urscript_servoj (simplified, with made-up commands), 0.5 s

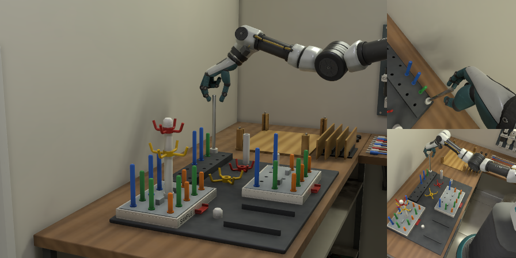R joints 59 41 43 38 -71 -26, 582 -615 225, 6 -1 -100, 99 -8 6, 27, tips 15 26 125, 24 68 126, 6 68 125, -10 40 66, -21 39 59. Torso joints 440. Base. Camera 678 1271 541, -1 -98 -22, -100 1 0
servoj([1.0359, 0.7229, 0.7427, 0.6639, -1.2347, -0.4599])
rq_move(184)
set_thumb([0.015, 0.026, 0.125])
set_index([0.024, 0.068, 0.126])
set_middle([0.006, 0.068, 0.125])
set_ring([-0.010, 0.040, 0.066])
set_little([-0.021, 0.039, 0.059])
set_torso([0.440])
set_base([0.000, 0.000, 0.0000])

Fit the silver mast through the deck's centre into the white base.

servoj([1.0375, 0.7221, 0.7400, 0.6629, -1.2347, -0.4608])
rq_move(214)
set_thumb([0.015, 0.032, 0.125])
set_index([0.023, 0.062, 0.126])
set_middle([0.006, 0.063, 0.125])
set_ring([-0.010, 0.041, 0.065])
set_base([0.000, 0.000, 0.0002])
